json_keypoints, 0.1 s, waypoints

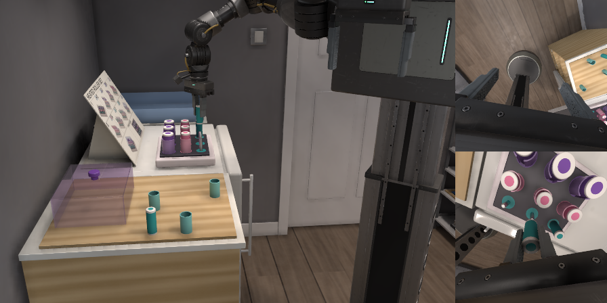R -21 -710 165, 0 0 -100, -21 -98 -1, 24. L 456 -7 480, 0 0 -100, 0 -100 0, 110. Base. Camera 1235 196 622, -79 -49 -37, -53 85 0
{"right": {"points": [-21.9, -710.6, 284.8, -16.7, -688.5, 164.9, -26.1, -731.5, 164.7]}, "left": {"points": [455.9, -6.9, 600.3, 455.9, -71.8, 480.3, 455.9, 58.1, 480.3]}, "base": [0.0, 0.0, 0.000]}

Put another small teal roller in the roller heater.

{"right": {"points": [-22.8, -710.4, 279.9, -20.8, -701.1, 159.9, -25.0, -720.7, 159.9]}, "left": {"points": [457.2, -7.1, 599.8, 457.2, -72.0, 479.8, 457.2, 58.0, 479.8]}, "base": [0.0, -0.1, 0.000]}
